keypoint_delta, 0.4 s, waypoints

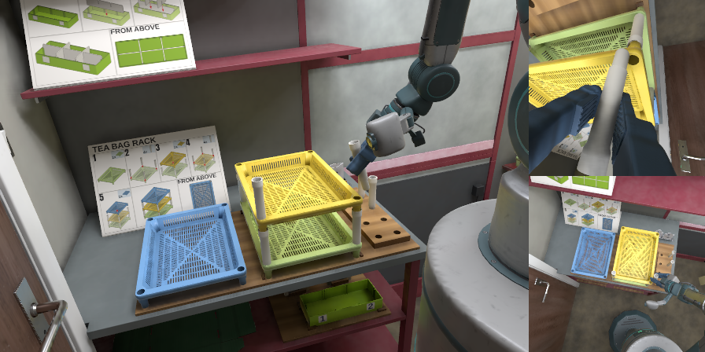R 177 353 754, -55 81 20, -32 1 -95, 19. Base. Camera 612, -4 42 90, 100 10 0

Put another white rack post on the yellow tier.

R486493488493500480506500515 B500500500
